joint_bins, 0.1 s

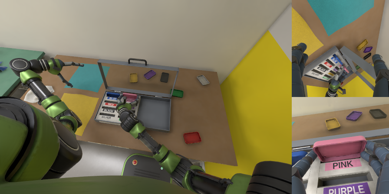R joints -59 5 95 -31 -33 139, 498 206 909, 91 -1 -42, -2 -100 -1, 91, tips 0 -56 146, 12 56 147, -12 49 147. L joints 55 34 85 75 -102 130, 524 553 1032, 31 -45 -84, 78 -39 49, 126, tips 0 75 145, 12 -74 147, -12 -74 147. Torso joints 608. Base. Camera 101 16 1599, 52 10 -85, 19 -98 0

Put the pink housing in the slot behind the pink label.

128 128 127 127 129 129 154 128 128 128 128 128 128 128 128 128 128 128 128 128 128 128 255 128 128 128 128 128 128 128 128 128 128 128 128 128
